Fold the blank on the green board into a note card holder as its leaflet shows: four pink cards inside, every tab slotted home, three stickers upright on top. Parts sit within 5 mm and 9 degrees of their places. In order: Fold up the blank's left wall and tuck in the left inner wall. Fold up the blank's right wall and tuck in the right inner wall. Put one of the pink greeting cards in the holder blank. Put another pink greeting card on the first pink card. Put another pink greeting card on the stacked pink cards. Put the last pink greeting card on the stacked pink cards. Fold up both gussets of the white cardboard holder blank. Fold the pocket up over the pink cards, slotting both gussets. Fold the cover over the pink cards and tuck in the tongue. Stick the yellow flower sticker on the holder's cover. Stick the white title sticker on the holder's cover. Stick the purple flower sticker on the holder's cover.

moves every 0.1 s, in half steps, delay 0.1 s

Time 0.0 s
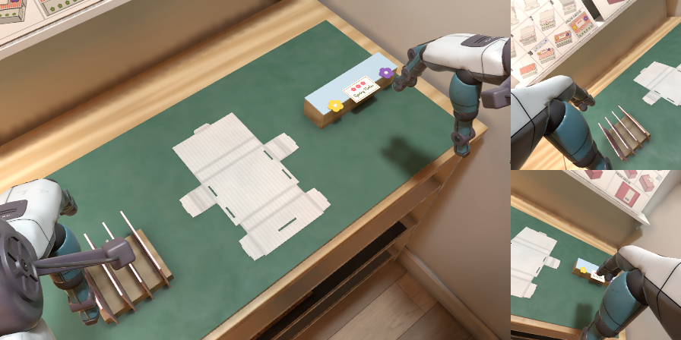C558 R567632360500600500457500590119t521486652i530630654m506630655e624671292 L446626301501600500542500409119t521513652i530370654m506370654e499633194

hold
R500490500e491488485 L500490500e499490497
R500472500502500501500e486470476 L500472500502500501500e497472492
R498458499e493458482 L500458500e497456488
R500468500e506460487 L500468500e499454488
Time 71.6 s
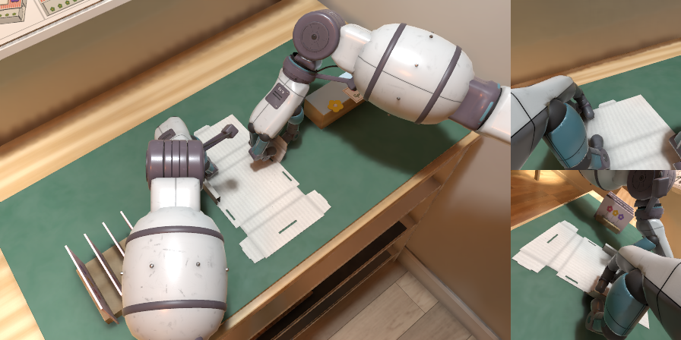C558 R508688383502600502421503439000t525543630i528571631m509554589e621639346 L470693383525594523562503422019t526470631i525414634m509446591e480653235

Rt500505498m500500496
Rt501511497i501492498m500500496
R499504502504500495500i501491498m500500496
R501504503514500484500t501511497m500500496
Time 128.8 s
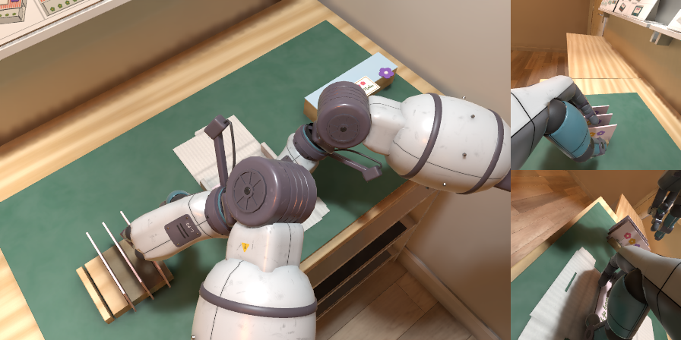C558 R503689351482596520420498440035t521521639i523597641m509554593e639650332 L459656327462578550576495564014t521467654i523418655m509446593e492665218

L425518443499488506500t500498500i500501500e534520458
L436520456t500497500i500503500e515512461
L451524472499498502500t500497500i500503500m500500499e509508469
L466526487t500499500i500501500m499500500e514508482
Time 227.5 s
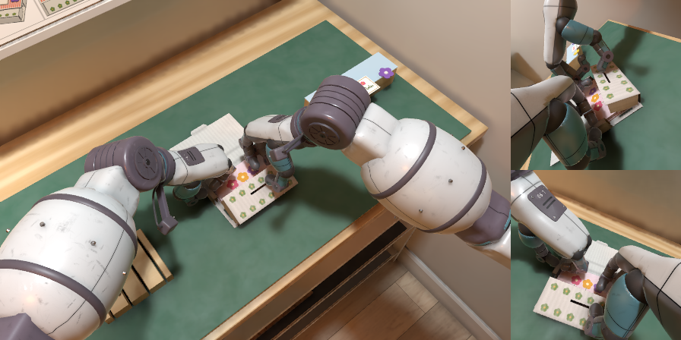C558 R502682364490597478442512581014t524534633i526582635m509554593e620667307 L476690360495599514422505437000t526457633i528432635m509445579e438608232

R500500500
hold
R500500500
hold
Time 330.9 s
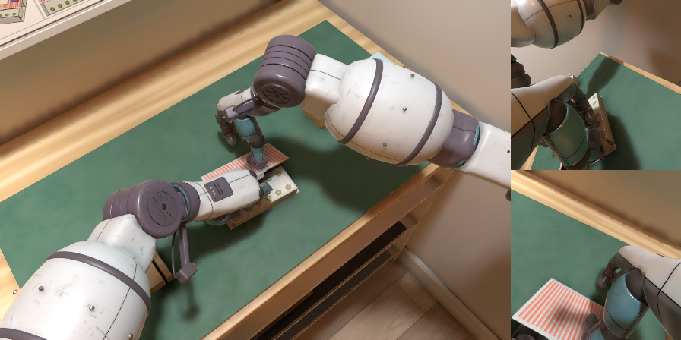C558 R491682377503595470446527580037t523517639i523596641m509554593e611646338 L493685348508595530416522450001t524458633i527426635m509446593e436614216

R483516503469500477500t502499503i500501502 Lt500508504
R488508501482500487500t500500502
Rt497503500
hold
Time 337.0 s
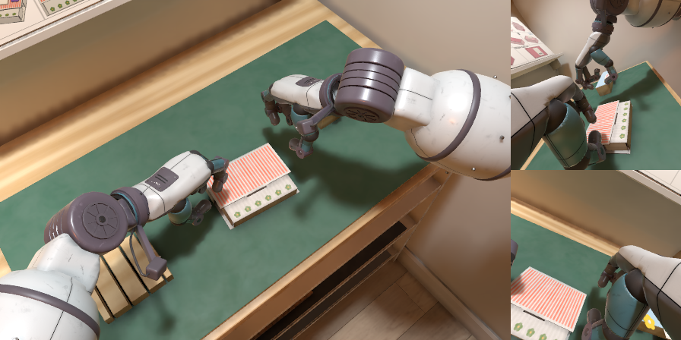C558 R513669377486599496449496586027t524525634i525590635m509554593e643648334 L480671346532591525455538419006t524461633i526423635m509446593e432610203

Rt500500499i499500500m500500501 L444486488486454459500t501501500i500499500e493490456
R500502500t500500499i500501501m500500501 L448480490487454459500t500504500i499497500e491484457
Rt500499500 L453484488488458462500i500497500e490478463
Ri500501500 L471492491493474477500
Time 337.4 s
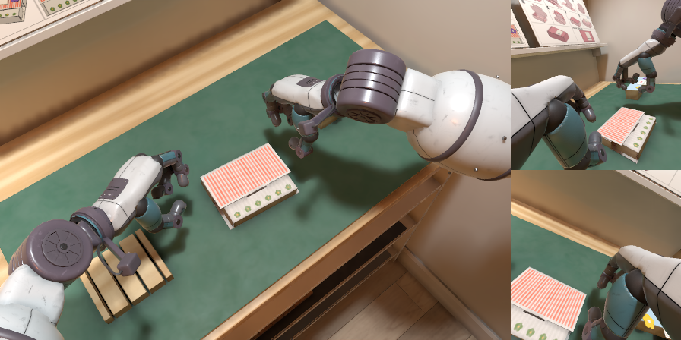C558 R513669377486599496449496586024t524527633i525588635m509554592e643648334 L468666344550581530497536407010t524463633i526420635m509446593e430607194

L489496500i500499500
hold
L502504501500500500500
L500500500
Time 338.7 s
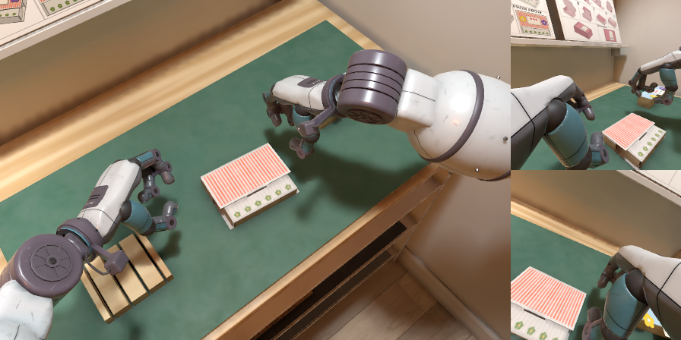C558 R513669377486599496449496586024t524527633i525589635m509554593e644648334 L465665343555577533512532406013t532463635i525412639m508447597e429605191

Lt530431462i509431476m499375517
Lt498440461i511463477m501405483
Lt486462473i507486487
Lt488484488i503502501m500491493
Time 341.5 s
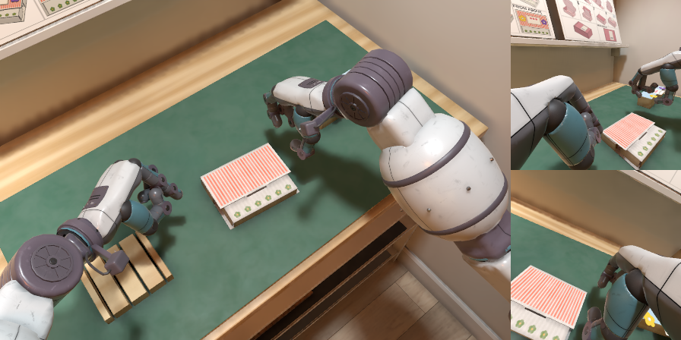C558 R513669377486599496448497586024t524527633i525589635m509554593e611672293 L465665343555577533512532406000t530446600i526440654m509446593e429605191

hold
hold
hold
hold
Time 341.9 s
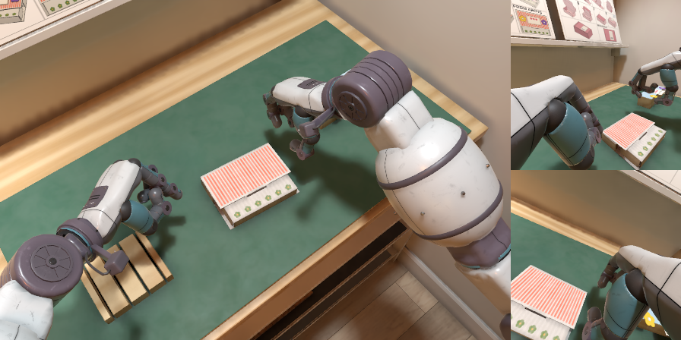C558 R513669377486599496449496586024t524527633i525589635m509554593e609672290 L465665343555577533512532406000t530446600i526440654m509446593e429605191

R531498533500486500500 L507530518500488471500
R563498565500472500500 L513554534500476450500
R579502583497466501500 L514552528500482461500
R579498583497464501500 L504514515502492486500
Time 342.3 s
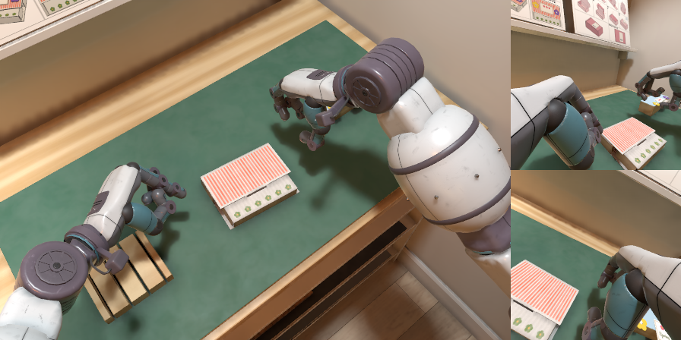C558 R519669383488599495440496580024t524527633i525589635m509554593e615670297 L466670347565566537525528407000t530446600i526440654m509446593e434615193

R575498577499466502500t500501500i500499500
R568506568499470502500e551474553
R552520550499478502500
R534532532499486502500
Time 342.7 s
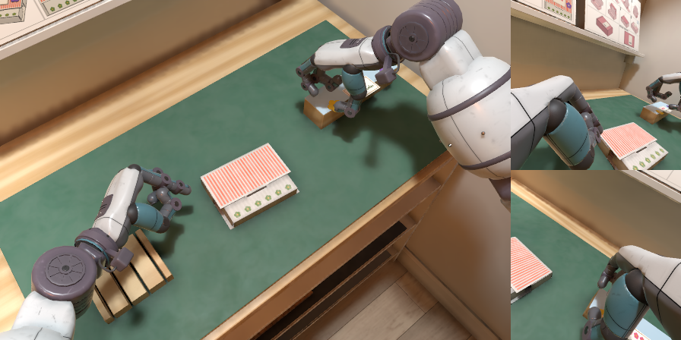C558 R535669399489599492422497563023t524528633i525588635m509554593e628664311 L467672349568562540530527408000t530446600i526440654m509446593e437619193

R515526515
R504510506500498500500
R500500500
hold
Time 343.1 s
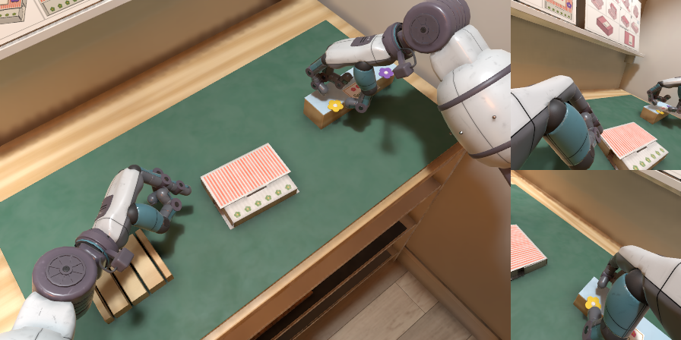C558 R539674404489599490418496557023t524528633i525588635m509554593e632663313 L467672349568562540530527408000t530446600i526440654m509446593e437619193

R500502500
R502514501500498500500
R504526502500496500500
R502528501
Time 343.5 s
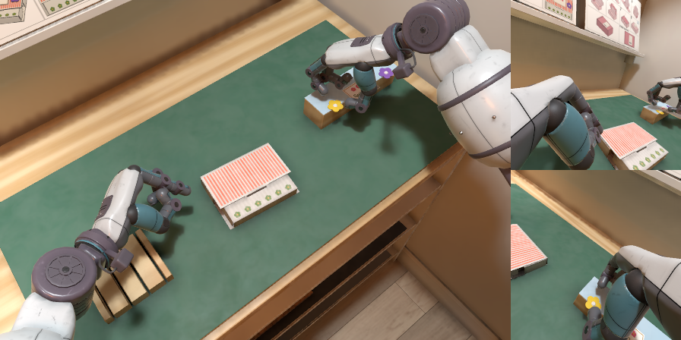C558 R539675404489599490418497557023t524528633i525588635m509554593e632663313 L467672349568561540530527408000t530446600i526440654m509446593e437619193

R500520500
R500512500
hold
hold
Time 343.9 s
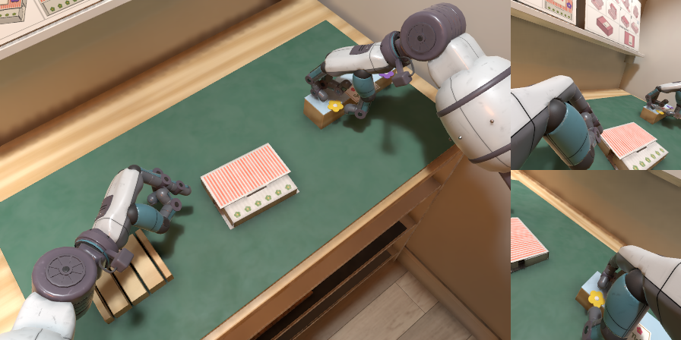C558 R540679404489599490417496556023t524528633i525588635m509554593e633664312 L467672349568561540530527408000t530446600i526440654m509446593e437619193

hold
R500502500500498500500
Rt500502499i500498500m500500499
Rt500503499i500497500m500499496
hold
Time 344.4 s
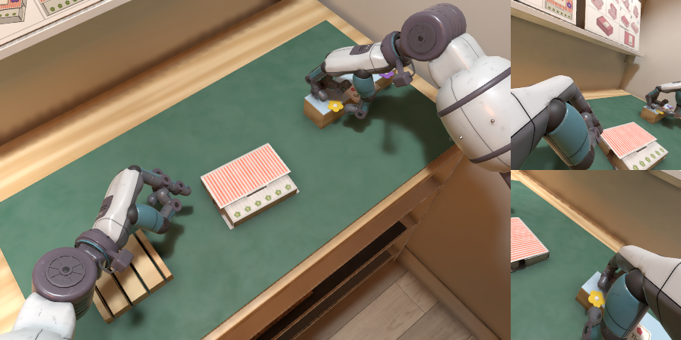C558 R540679404489599491417496555022t525528633i525588634m509554592e633664312 L467672349568561540530527408000t530446600i526440654m509446593e437620193

R502500501t500503500i500498500m500500496
Ri500498500m500500496
Rt500502500m500500496
R500500500t500502500i500498500m500500496
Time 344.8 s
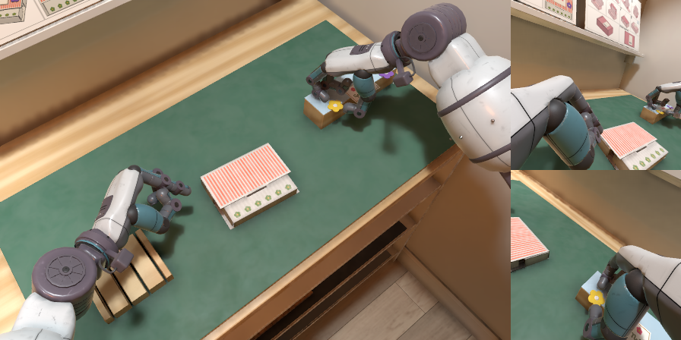C558 R540679404489599490417496555017t525532633i525585634m509554587e633664312 L467672349568561540530527408000t530446600i526440654m509446593e437620193

Rt500502500i500498500m500500496
Rt500502500i500498500
Rt500502500i500498500m500501498
Rt500502500i500498500m500502498
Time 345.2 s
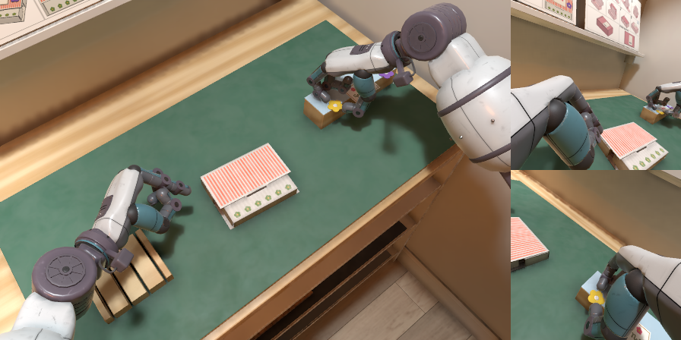C558 R540679404489599490417496555013t525534633i526582634m509554582e633664312 L467672349568561540530527408000t530446600i526440654m509446593e437620193

Rt499501501i500499501m500500511
Rt500499501i500501501
Rt500500499i500499500m500500509
Rt500503499i500497499m500501498
Rm500500496
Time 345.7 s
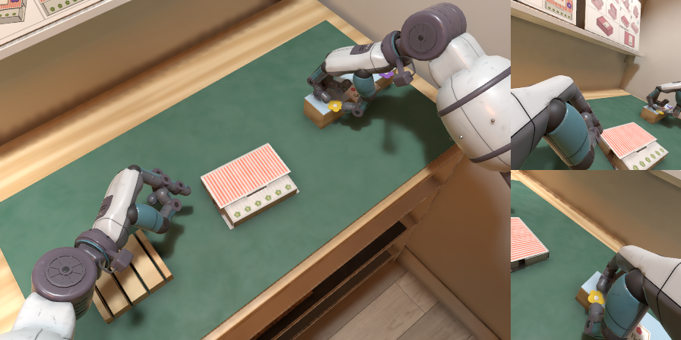C558 R540679404489599490417496555012t524535633i526581635m509554592e633664313 L467672349568561540530527408000t530446600i526440654m509446593e437620193

Rm500500496
Rm500500496
Rm500500496
R500496500m500500496
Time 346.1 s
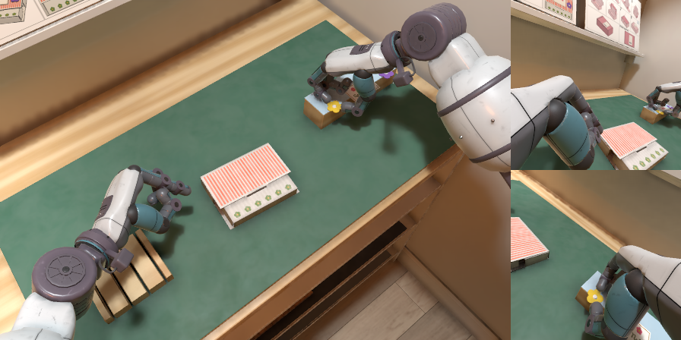C558 R540679404489599490417496555011t524536633i526580634m509554587e633664313 L467672349568561540530527408000t530446600i526440654m509446593e437620193

R498488499t500502499i500497500m500500496
R488472492
R477462483t500503499m500501498
R454468464500502500500
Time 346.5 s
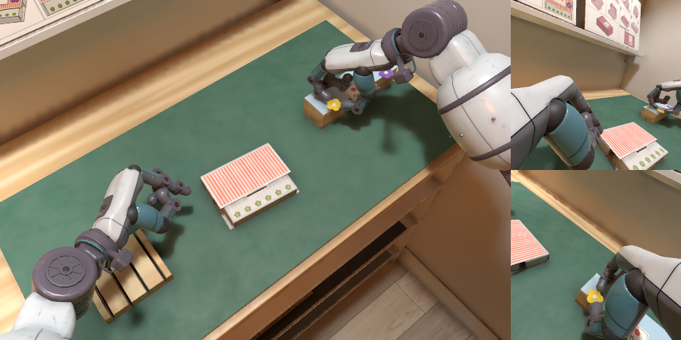C558 R540677404489599490417496555010t524537633i526580635m509554583e633663313 L467672349568561540530527408000t530446600i526440654m509446593e437620193

R433484448498504499500e456512481
R418496438498506499500i501497499e446518469
R410502432500506500500e444518464
R408506431501506498500e458512472
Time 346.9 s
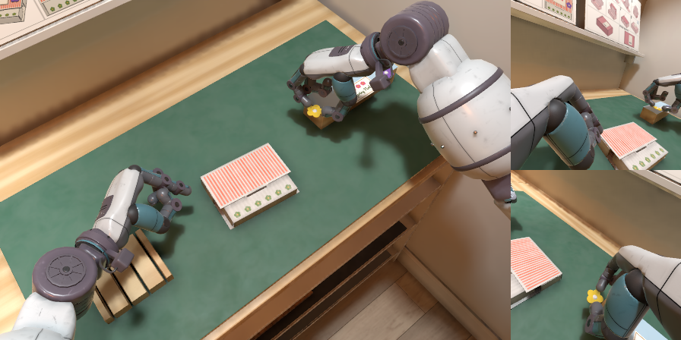C558 R526672394489599490418497558011t524537633i526580635m509555581e624665310 L467672349568561540530527408000t530446600i526440654m509446593e437620193

R408506431501506498500e474504489
R410504432502506501500e479500497
R411508430501506503500e478500499
R409506429499506502500e477496507
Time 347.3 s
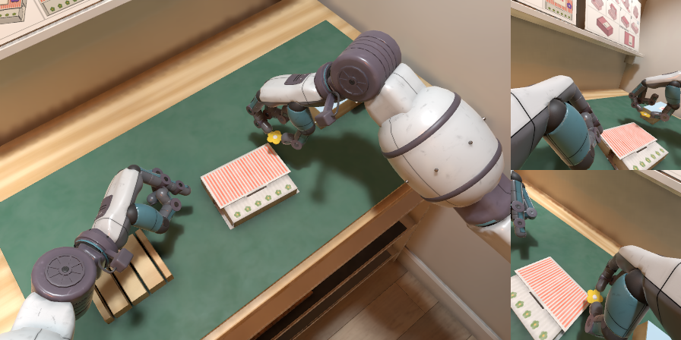C558 R506673379489599491421497561011t524537633i526579635m509555581e617667307 L467672349568561540530527408000t530446600i526440654m509446593e437620193

R411506430499506502500e474492510
R424512440500506500500e481488518
R440524452500504500500e486492511
R459534469e499494513
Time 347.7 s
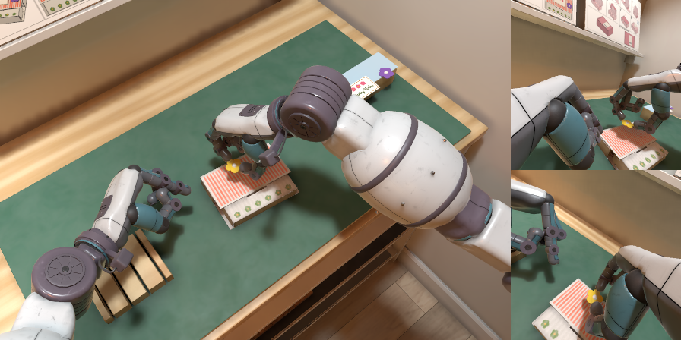C558 R488675364489599491424497565011t524537633i527579635m509555581e611665309 L467672349568561540530527408000t530446600i526440654m509446593e437619193

R476538481499502502500e511494516
R490526493e512496512
hold
hold
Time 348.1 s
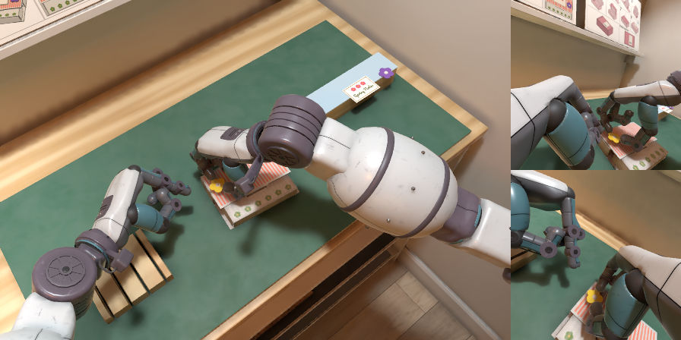C558 R482682359489599492425497566011t524537633i527579635m509555581e611664312 L467672349568561540530527408000t530446600i526440654m509446593e437620193

hold
hold
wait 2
R501500503
hold
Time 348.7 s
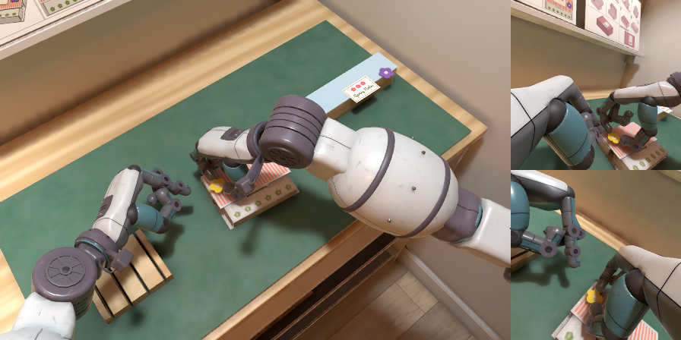C558 R481682359488599491425497566011t524537633i527579635m509555581e612664312 L467672349568561540530527408000t530446600i526440654m509446593e437620193

hold
hold
R503502499500520500500 L517510510
R506506501500538500500e490512474 L537520521
R505514498500532500500e500506491 L546526525
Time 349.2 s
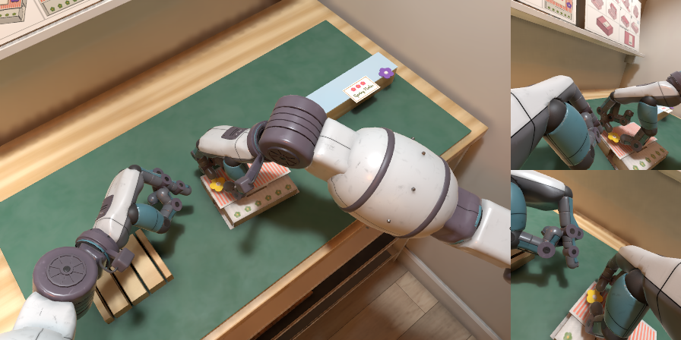C558 R482682360488599492429497570011t524537633i527579635m509555581e611664310 L468672349568561540530527409000t530446600i526440654m509446593e437620193

R502514501500516500500e508498508 L539522526
R502510501e505496509 L534522522
L528520517
L516520509
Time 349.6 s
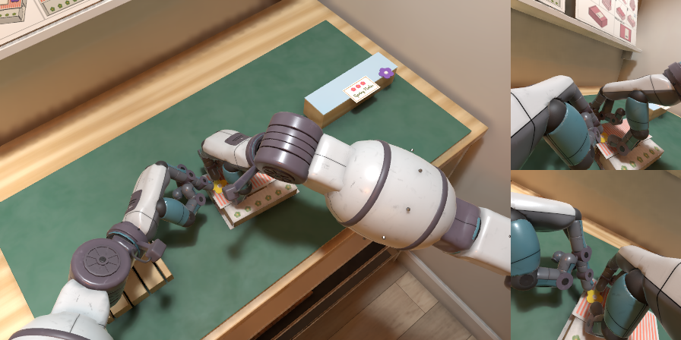C558 R482684360487599494441497580010t524537633i527579635m509555581e612665310 L477678354568561540530527408000t530446600i526440654m509446593e439623199

L507518503
R500502500 L502516501
L500514500
L497510501
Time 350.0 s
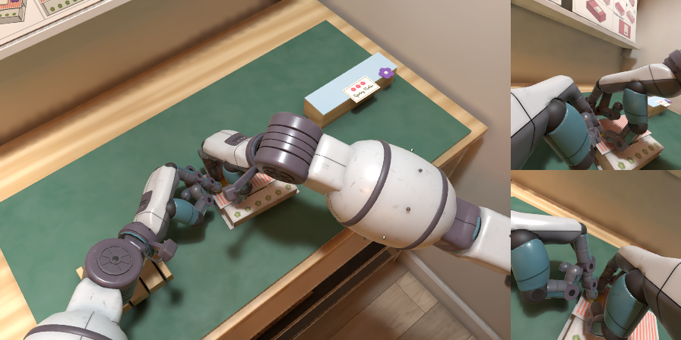C558 R483684360487599494441497580010t524537633i526580636m509555581e612665310 L479682356568561540530527408000t530446600i526440654m509446593e441627201

Rt501503500i500496498
L500506500
Li500499500
hold
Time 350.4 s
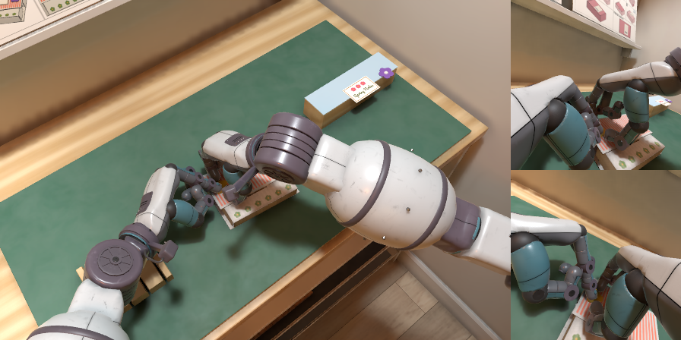C558 R483684360487599493441498580010t524538633i526580636m509555581e612665310 L479682356568561540530527409000t530446600i526441653m509446593e442628201

Rt501502500i501497498
Rt500501500i500499499 Li499498501
Rt500499500i500501500
hold
Rt500498500i500501500 Li500499500
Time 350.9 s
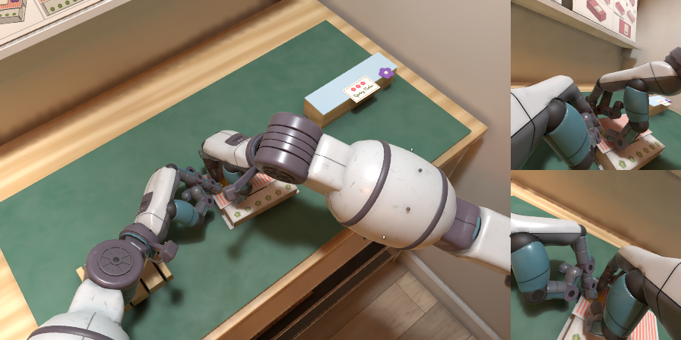C558 R483684360487599493441498580010t524538633i526581636m509555581e612665310 L479682356568561540530527409000t530446600i526440654m509446593e442628201

Rt500498500i500502500
Rt500496501i500503500
Rt500496501i499504500 Li499498501
Rt500496501
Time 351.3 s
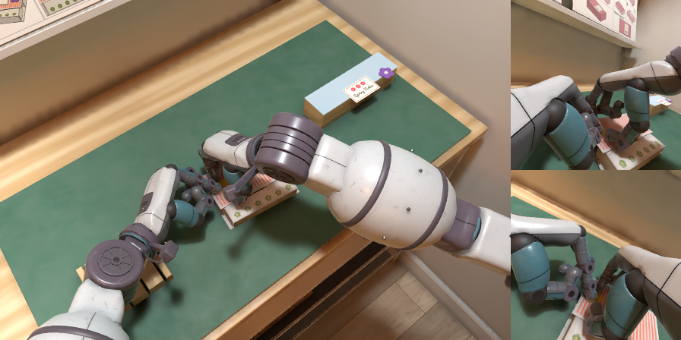C558 R483684360487599494441497580013t524535633i526583636m509555581e612665310 L479682356568561540530527409000t530446600i526440654m509446593e442628201

Ri500501500 Li499499500
Rt500496500i500501500
Rt500491502i500504500m500499504 Li500501500
Rt500491501i500504499m500500507
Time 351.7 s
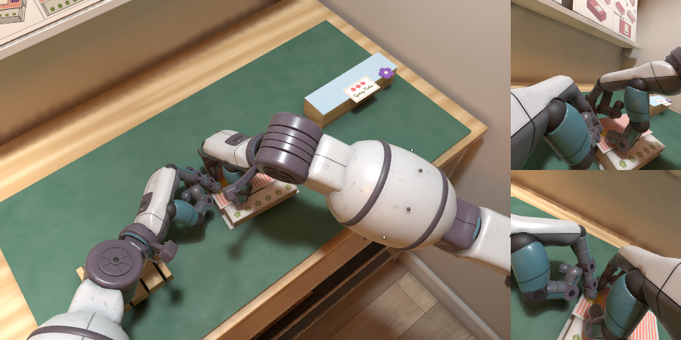C558 R483684360487599494441497580017t524533633i525585636m509555581e612665310 L479682356568561540530527409000t530445600i526439654m509446593e442628201

Rt500492500m500500508
Rt500494500m500500507 Li500501500
R500502500t500494500i500502500
R500498500m500500503
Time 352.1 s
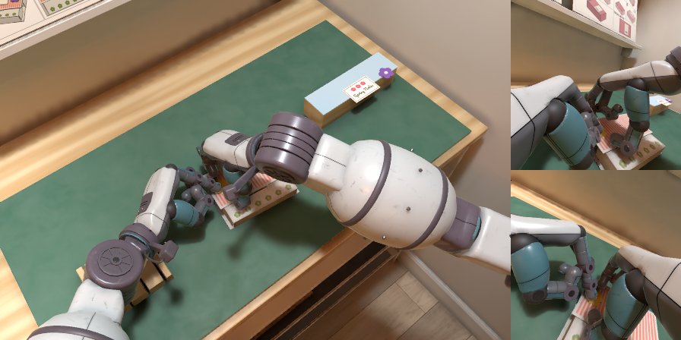C558 R483684360487599493441497580028t524524633i525589635m509555591e612665310 L479682356568561540530527409000t530445600i526440654m509446593e442628201

R500492500t500497500
R499482502t500501500m500500501
R499472502t500505500
R498470499i499500500
